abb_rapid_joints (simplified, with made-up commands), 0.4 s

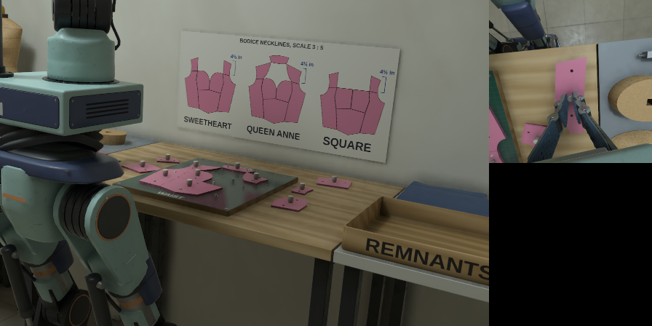R joints -48 42 -3 126 10 13 26, 297 263 60, 0 0 -100, -17 98 0, 12. Torso joints 394. Base. Camera -860 -854 417, 86 45 -23, 48 -87 7
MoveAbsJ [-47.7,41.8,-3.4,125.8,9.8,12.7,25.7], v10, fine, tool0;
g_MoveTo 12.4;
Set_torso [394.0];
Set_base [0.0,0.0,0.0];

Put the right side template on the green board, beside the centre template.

MoveAbsJ [-36.7,36.2,-2.3,134.0,6.8,10.0,18.4], v200, fine, tool0;
g_MoveTo 0.0;
Set_base [-0.1,0.1,0.0];
